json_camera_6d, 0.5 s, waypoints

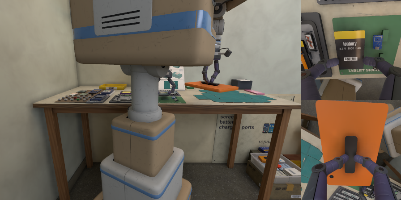R 289 -95 740, -1 97 25, -87 12 -48, 10, tips 0 -13 144, 0 14 145. L 79 -36 912, -1 97 25, 100 1 0, 47, tips 0 32 132, 0 -32 132. Base. Camera 1029, 1 -97 -25
{"right": {"position": [0.289, -0.095, 0.740], "rotation": [0.498, 0.222, -0.838, -0.867, 0.120, -0.484], "gripper": 0.010, "thumb": [0.000, -0.013, 0.144], "index": [0.000, 0.014, 0.145]}, "left": {"position": [0.079, -0.036, 0.912], "rotation": [-0.003, -0.252, 0.968, 1.000, 0.007, 0.005], "gripper": 0.047, "thumb": [0.000, 0.032, 0.132], "index": [0.000, -0.032, 0.132]}, "base": [0.000, 0.000, 0.000]}

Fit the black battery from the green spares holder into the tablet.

{"right": {"position": [0.288, -0.096, 0.741], "rotation": [0.498, 0.222, -0.838, -0.867, 0.121, -0.483], "gripper": 0.000, "thumb": [0.000, 0.023, 0.119], "index": [0.000, -0.035, 0.103]}, "left": {"position": [-0.112, -0.043, 0.896], "rotation": [-0.003, -0.250, 0.968, 1.000, 0.009, 0.005], "gripper": 0.033, "thumb": [0.000, 0.019, 0.127], "index": [0.000, -0.012, 0.124]}, "base": [0.000, 0.000, 0.000]}
